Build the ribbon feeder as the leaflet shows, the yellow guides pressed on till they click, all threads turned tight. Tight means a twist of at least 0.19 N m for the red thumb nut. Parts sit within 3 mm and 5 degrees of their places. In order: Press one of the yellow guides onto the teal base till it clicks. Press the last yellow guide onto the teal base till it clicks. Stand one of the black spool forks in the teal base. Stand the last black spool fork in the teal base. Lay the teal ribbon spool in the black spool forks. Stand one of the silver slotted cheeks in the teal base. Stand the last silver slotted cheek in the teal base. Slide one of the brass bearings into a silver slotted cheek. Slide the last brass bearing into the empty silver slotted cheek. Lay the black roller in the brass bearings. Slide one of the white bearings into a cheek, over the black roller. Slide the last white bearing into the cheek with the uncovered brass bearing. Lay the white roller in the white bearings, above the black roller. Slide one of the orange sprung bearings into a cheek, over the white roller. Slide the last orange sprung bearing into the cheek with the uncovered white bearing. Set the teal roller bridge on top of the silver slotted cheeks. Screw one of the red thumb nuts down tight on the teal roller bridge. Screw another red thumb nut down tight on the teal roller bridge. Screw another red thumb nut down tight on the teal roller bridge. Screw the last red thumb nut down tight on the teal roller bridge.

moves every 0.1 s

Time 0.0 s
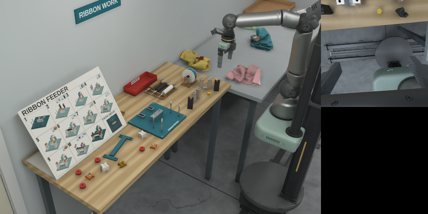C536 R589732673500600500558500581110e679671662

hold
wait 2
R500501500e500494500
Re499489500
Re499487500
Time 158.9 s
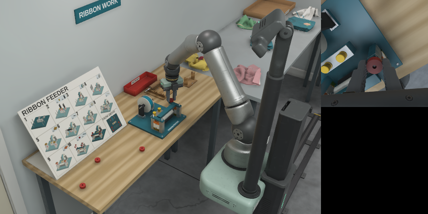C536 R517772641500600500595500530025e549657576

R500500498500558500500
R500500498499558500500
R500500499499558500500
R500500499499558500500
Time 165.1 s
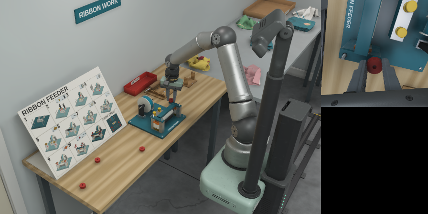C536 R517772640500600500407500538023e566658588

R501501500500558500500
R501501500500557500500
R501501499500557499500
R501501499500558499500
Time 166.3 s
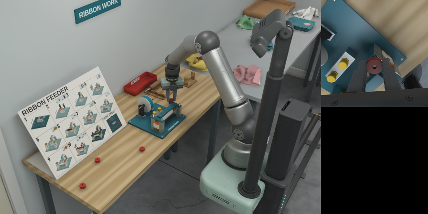C536 R517772641500600500600500508023e547658576

R501501498499558499500
R500501498499557499500
R500501498499557500500
R500501498499558500500
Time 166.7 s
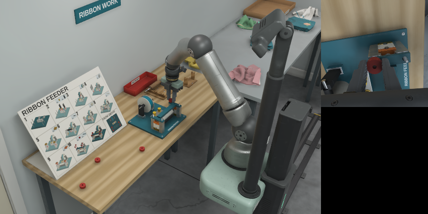C536 R518772641499600500569500427023e540660571

R500501498499557499500
R500501498499557499500
R500501499499558500500
R500501499499557500500
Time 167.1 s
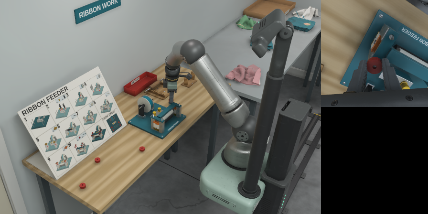C536 R518772641499600500486500401023e532663566

R499501499499557499500
R499501499500558499500
R500501499500558500500
R500501500500553500500
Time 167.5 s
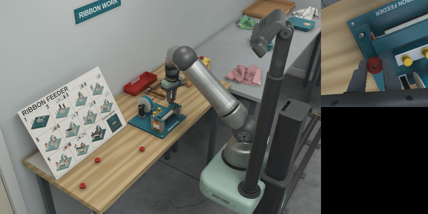C536 R518772640500600500414500448023e524669562

R500501500500532500500
R500501500500511500510
R500501500500502500509
hold
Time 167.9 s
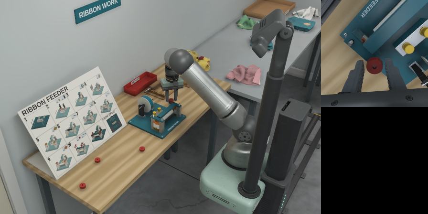C536 R518772640500600500403500475032e522671561

hold
R500500500500496500500
R500500500500475500500
R500500500500454500500
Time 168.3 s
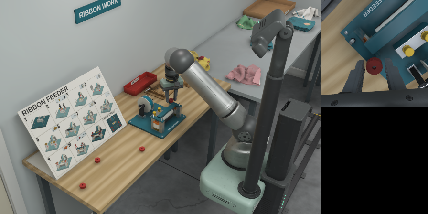C536 R517772640500600500409500460032e523670562

R501499500500445500500
R500499500500444500500
R500500500500444500500
R500500500500443500500
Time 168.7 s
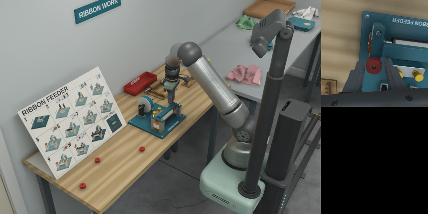C536 R518772640500600500471500404032e531664566

R500500500500443500500
R500500500500444500500
R500500500500444501500
R500500500500444501500e514494509
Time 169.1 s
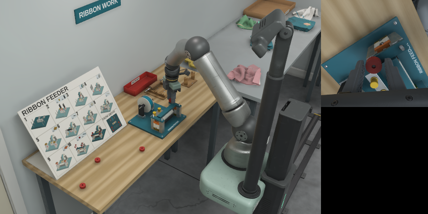C536 R517772640500600500555500416032e539660570

R500500500500444500500
R500500500500443500500
R500499500500443500500
R500500500500444500500
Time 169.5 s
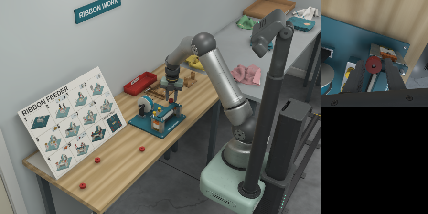C536 R518772640500600500599500489032e545658574

R500500500500444500500
R501500500500444500500
R500500500500444500500
R499500500500444500500
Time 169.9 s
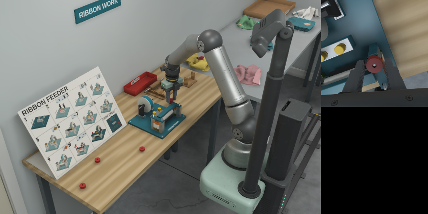C536 R518772640500600500573500569032e552657578

R500500500500443500500
R500500500500443500500
R500500500500444500500
R500500500500444500500
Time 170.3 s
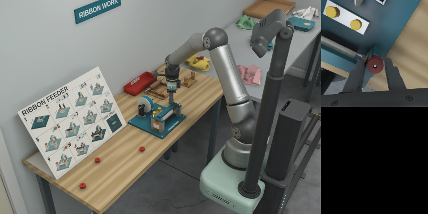C536 R517772640500600500493500600032e558657583

R500500500500444500500
R500500500500444500500
R500500500500443500500
R500500500500444500500
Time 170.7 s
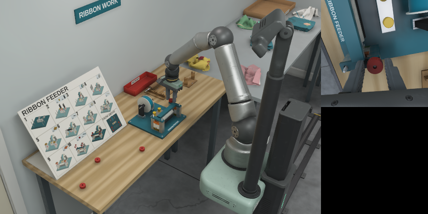C536 R517772640500600500419500559032e564657587

R500501500500444500500
R501501500499444500500
R501500500499444500500
R500500500500447501497
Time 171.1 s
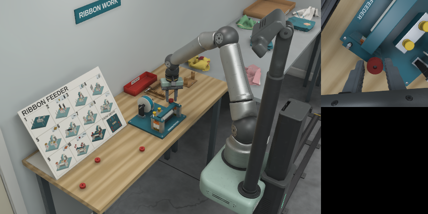C536 R518772640501600500403500476032e571659592

R499500500500468501500
R500500500500490500488
hold
R500500500500500500500
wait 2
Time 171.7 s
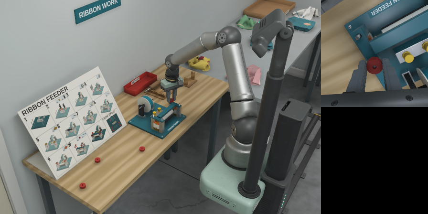C536 R518772641500600500414500449025e573660593

R500500500500524500500
R500500499500549500500
R500500500500556500500
R500500500500556500500
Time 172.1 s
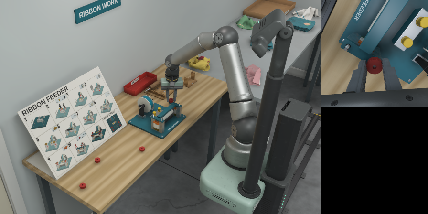C536 R517772640500600500400500505025e569659590

R500500500500557500500
R501500500500557500500
R501500500500556500500
R501500499500556499500
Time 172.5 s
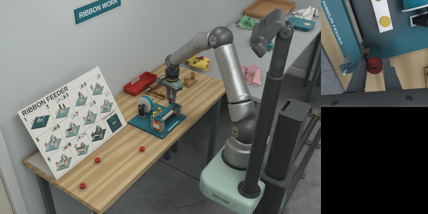C536 R517772641499600500432500573025e563657586

R501500499500557499500
R501500499499557500500
R501500499499557500500e484500489
R501500499499557499500
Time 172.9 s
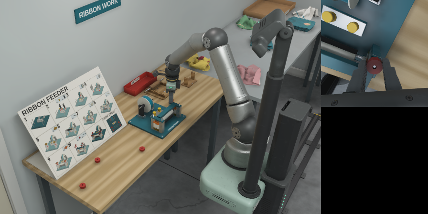C536 R517772641499600500523500597025e556657581

R501500499499556499500
R501500499499556500500
R501500498500557500500
R501500498499557499500
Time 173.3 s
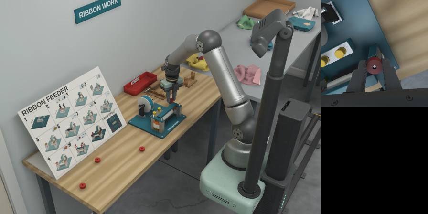C536 R517772641499600500590500544025e549657577

R501500498499556500500
R501500498499556500500
R500500498499557500500
R500500498499556499500
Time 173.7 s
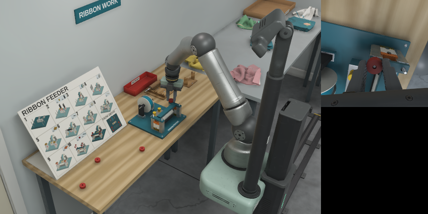C536 R517772641500600500591500459025e543659573

R500500498499556499500
R500500498500557500500
R500500498500556500500
R500500499499556500500
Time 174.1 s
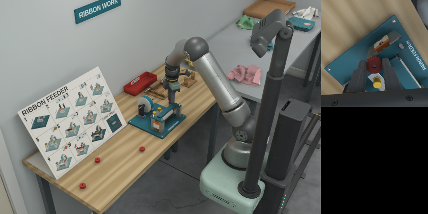C536 R517772641500600500528500404024e536661569

R501500499499557500500
R501500499500557499500
R501500499499557499500e479513488
R501501498499558499500
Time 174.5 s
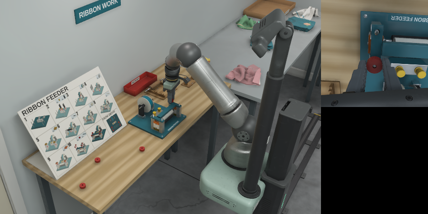C536 R517772641500600500445499417025e528666564

R500501499500558499500
R500501499500554500500
R500501499500533500500
hold
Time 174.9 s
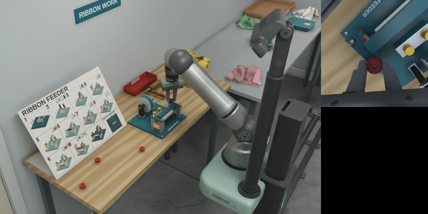C536 R518772640500600500404500473025e521671561

R500501500
R500501500500501500504
hold
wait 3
R500501500500501500510
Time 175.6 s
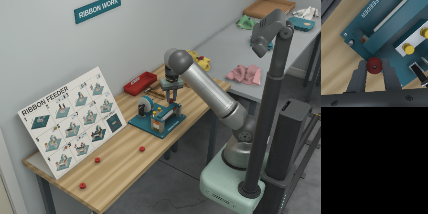C536 R518772640500600500403500474024e521671560

R500501500500501500508
hold
hold
hold
hold
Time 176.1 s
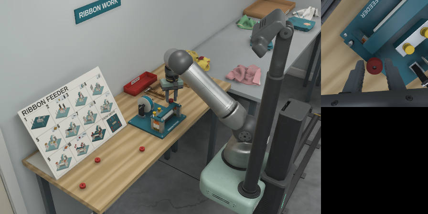C536 R518772640500600500403500475032e521671561

R498486498500498500500
R494474493500492500500
R482481480500478500500
R469495467499463500500
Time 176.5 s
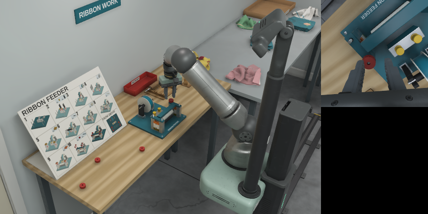C536 R514765636500600500409500459032e524666556

R463504461500457500500
R463507461500456500503
R463508461500456500500
R463508461500456500500
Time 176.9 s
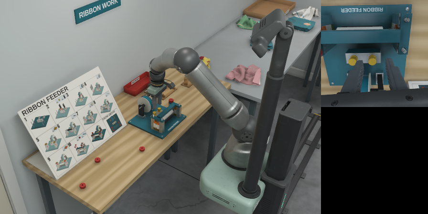C536 R497768619500600500455500411035e526662547

R463508461500456500500
R463509461500457500500
R463509461500456500500
R464508461499456501500
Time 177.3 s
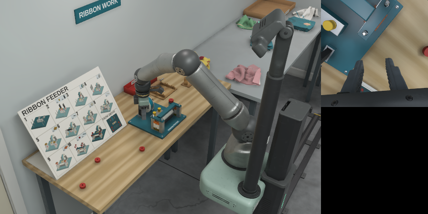C536 R480772602501600500522500402035e525662542

R463508461499456501500
R464508461500457500503
R463508460500457500500
R463508461500456500500
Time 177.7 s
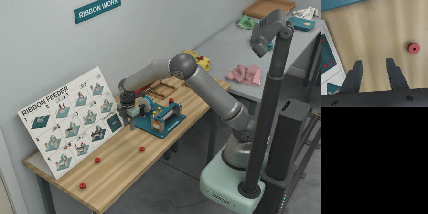C536 R463775584500600500579500438038e522665540

R463509461500456500500
R463509461500456500500
R464508461499456501500
R464508461499456501500
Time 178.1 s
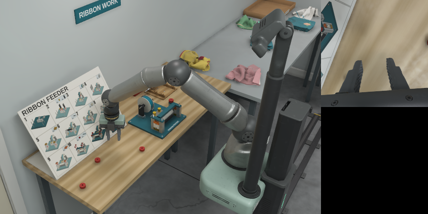C536 R446779567500600500600500503038e516671538

R463509461500457500500
R465512463500459500500e482526492
R475520473500470500500
R486526484500483501500
